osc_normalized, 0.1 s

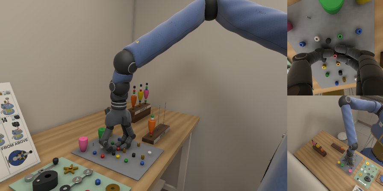R 666 144 2, -1 0 -100, 15 -99 0, 5, tips 0 -16 159, 15 9 160, -15 15 160. Base. Camera 43 453 393, 81 -55 -22, -54 -84 7

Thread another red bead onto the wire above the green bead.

[0.000, 0.003, 0.004, 0.000, 0.000, 0.000, 0.94, 0.000, 0.000, 0.000, 0.000, 0.000, 0.000, 0.000, -0.007, 0.000, 0.000, 0.000, 0.000]
